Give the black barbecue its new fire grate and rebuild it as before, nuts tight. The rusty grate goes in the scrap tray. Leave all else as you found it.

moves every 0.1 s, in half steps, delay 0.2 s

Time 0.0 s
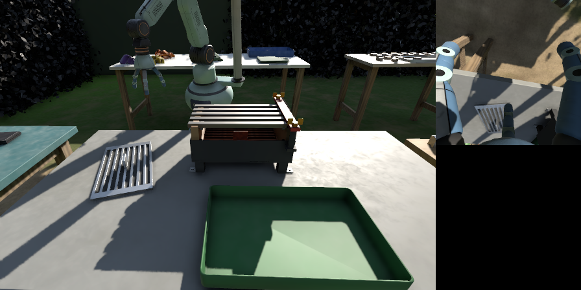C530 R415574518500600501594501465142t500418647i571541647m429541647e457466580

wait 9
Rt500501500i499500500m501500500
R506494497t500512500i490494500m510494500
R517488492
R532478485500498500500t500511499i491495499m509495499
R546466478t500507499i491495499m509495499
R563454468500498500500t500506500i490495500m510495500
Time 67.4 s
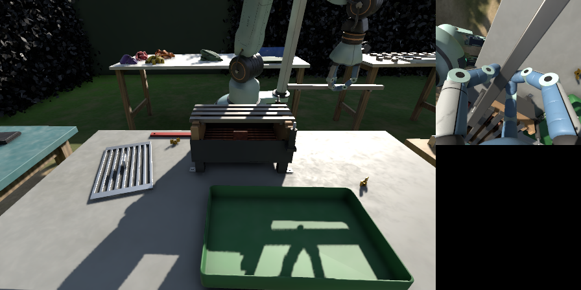C530 R605558446499599517495517402012t500479645i505509641m494509641e544461486

R523582510
R508586505
R502586500
R500586498500500500500
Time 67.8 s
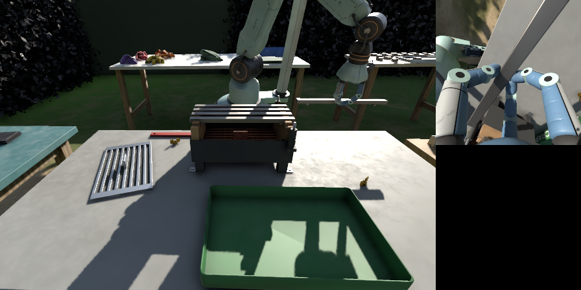C530 R616575451499598518495518402012t500479645i505509641m494509641e555465480

R498584500
R498580500
R498570500
R500554500
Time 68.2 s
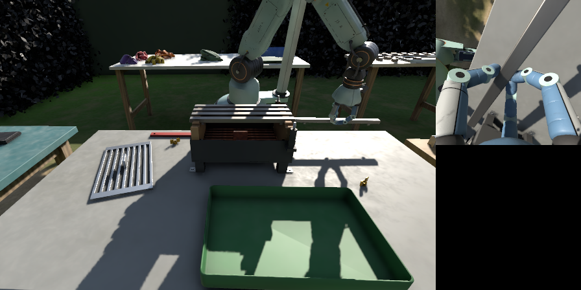C530 R616595451499598518495518402012t500479645i505509641m494509641e564471473

R500536500
R500522500
R498514500
hold
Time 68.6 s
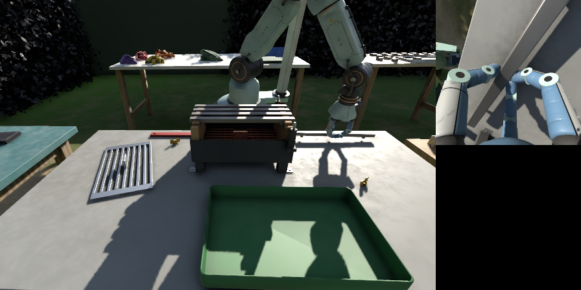C530 R616608451499598518495518402012t500479645i505509641m494509641e570477468

R500500500
hold
hold
R500496500
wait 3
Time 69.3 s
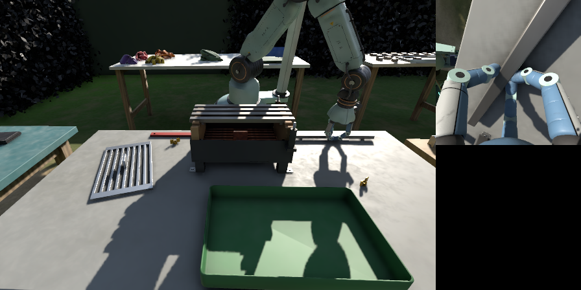C530 R616610452499598518495518402012t500479645i505509641m494509641e571478467

R500500500t500524488i484487487m516487487
Rt500515493i494493495m506493495
Rt500501499i509502503m491502503
Rt500494501i517506506m483506506
Rt500494501i519507506m481507506
Rt500494501i518505505m482505505
Rt500498501i511502503m491502503
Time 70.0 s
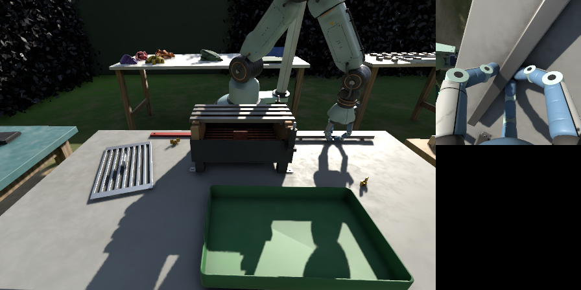C530 R616610452499598518495518402026t500476646i515512644m485512644e571478467

Rm494501502
R500502500t500501500i506502502
R500494500
R498478500
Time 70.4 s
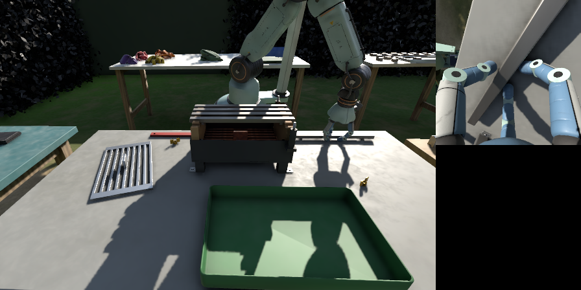C530 R616609451499598518495518402039t500472647i524513646m476513646e571478467

R496452500i499500500m501500500
R490432495i496499499m503499499
R475422490
R456420482i497499499
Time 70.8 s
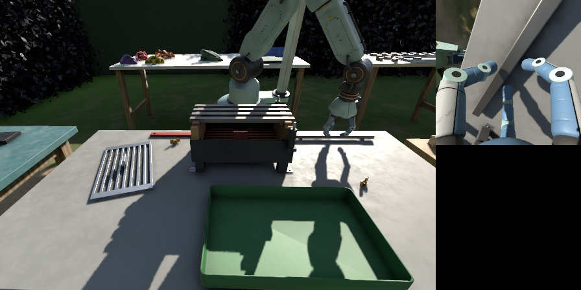C530 R615602451499598518495518402043t500473647i527515648m474514647e568475470

R440422474
R429424469m501500500
R419428466498500502500
R411432464
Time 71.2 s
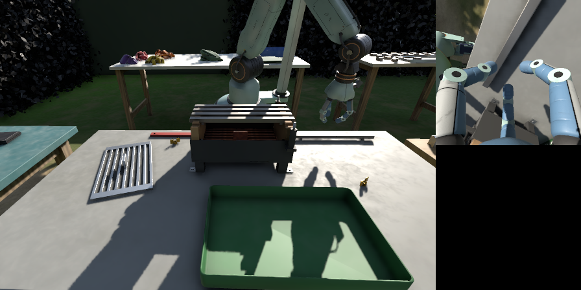C530 R605584446500598518495518402039t500473647i524514647m476514647e555467477

R405434461
R403438459
R402442457
R396448456498498500500
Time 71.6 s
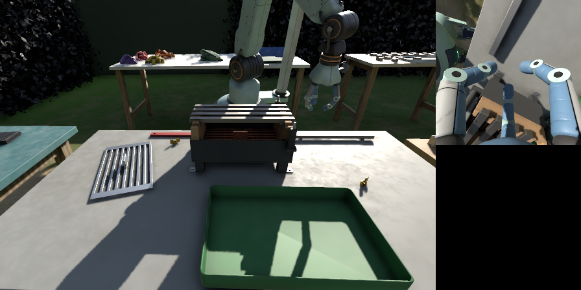C530 R587571440500599517495517402039t500473647i524514647m477514647e541461486

R394456456
R392462454
R388470451
R388478451498500504500
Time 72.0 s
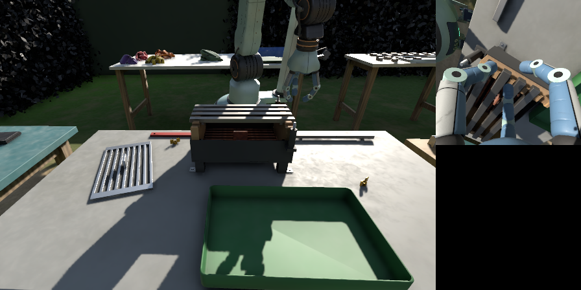C530 R565559430501599516495516401039t500473647i524514647m477514647e535459493

R388488451
R388498453498500502500
R396510454
R409524461
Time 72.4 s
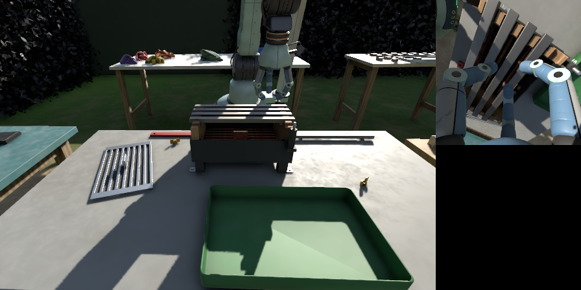C530 R540554420501599516495516401039t500473647i524514647m477514647e534459492

R432540472
R456546480
R479538490
R492526497
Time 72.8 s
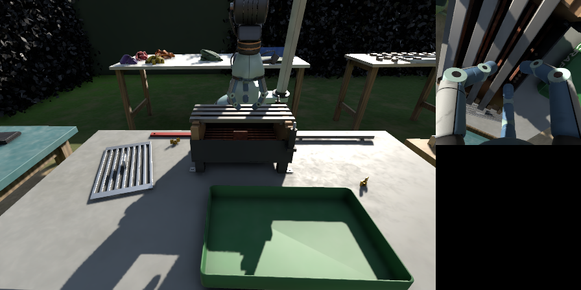C530 R520560412501599515495515401039t500473647i524514647m477514647e532462483

hold
hold
hold
R500510498
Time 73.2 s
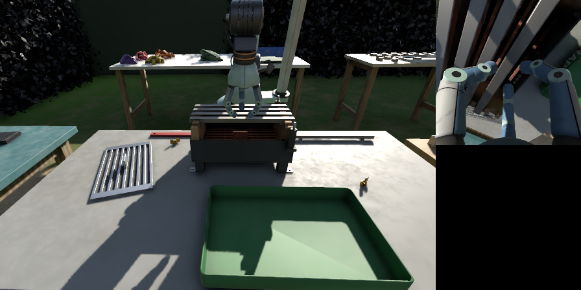C530 R518564411500599515495515401039t500473647i524514647m477514647e531463479

R500520498
R500526498
R500530498
R500526500
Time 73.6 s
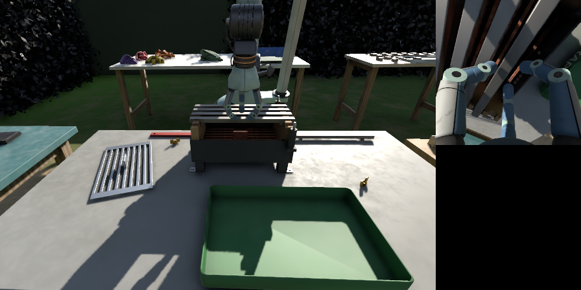C530 R518567411500599515495515401039t500473647i524514647m477514647e531463478

R500518500
R500508500
hold
hold
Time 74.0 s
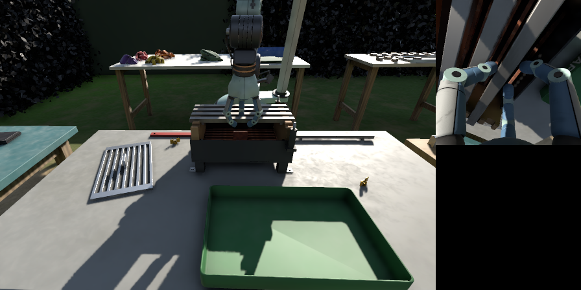C530 R518572411500599515495515401038t500473646i524514647m477514647e531464475

Rt500511500i490494500m510494500
Rt500506498i492495497m508495497
Rt500515493i481489490m519489490
Rt500522487i475485481m525485481
R500498498t500524486i476485481m524485481
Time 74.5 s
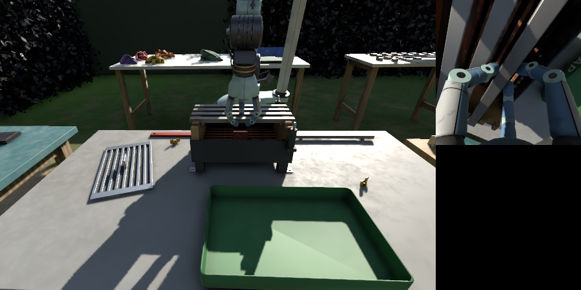C530 R518572411500599515495515401026t500477647i517510646m483510646e531464475

R500490498t500527486i481486485m519485485
R500478498i483486487m517486487
R500468498
R500466498
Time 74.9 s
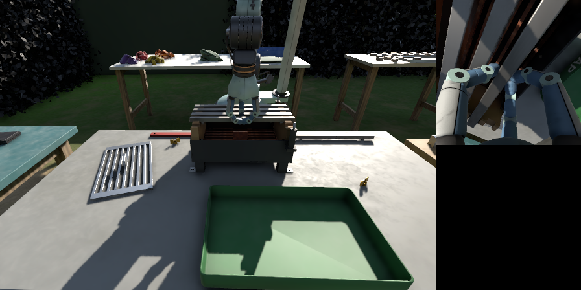C530 R518571411500599515495515401012t500478645i506508640m494508640e531464475

R500474500
R500480500
hold
hold
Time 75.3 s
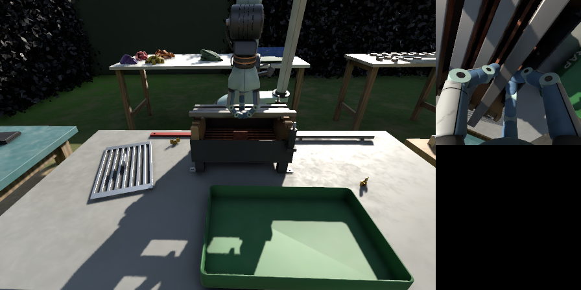C530 R518566411500599515495515401012t500479646i506509641m495509641e531463478

hold
R506492501
R518486504
R533478509
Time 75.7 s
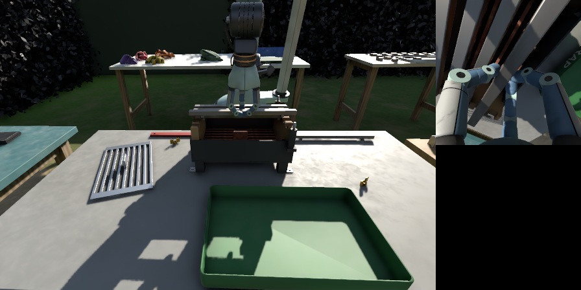C530 R518565411500599515495515401012t500479646i506509641m495509641e531463478

R549472515
R570468521
R586468526
R602472528502500500500
